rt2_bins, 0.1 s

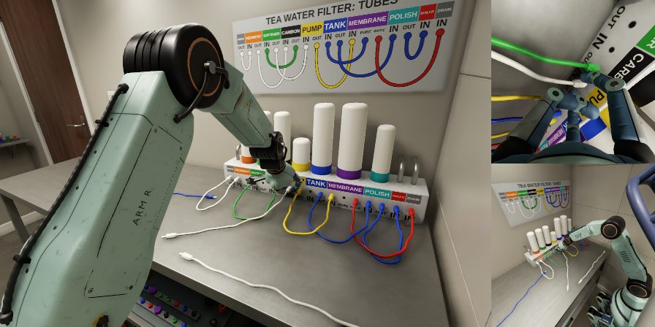R 641 22 47, 59 1 -81, 81 1 59, 32, tips 0 29 102, 18 11 147, -19 11 147. Base. Camera -52 -248 430, 80 49 -35, 50 -86 -6

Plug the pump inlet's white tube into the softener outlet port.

0 124 131 132 128 128 132 198 128 128 128 128 128 128 128 128 128 128 128 128
